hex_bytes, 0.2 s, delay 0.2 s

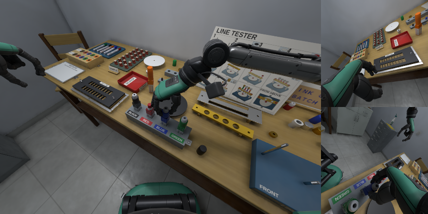R 21 307 226, 2 100 -5, -100 2 3, 20, tips 15 29 125, 23 64 126, 6 64 125, -10 43 55, -22 42 50. L -436 222 305, 0 100 0, -16 0 -99, 47, tips 15 -16 124, 24 -77 125, 7 -78 126, -10 -40 66, -21 -39 60. Base. Camera 427, 0 78 63, 100 -1 0

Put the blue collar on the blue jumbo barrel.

8088048097FB806CACF3F800800800800800800800800800800800800800800800800800800800800800835800800800800800800800800800800800800800800800800800800
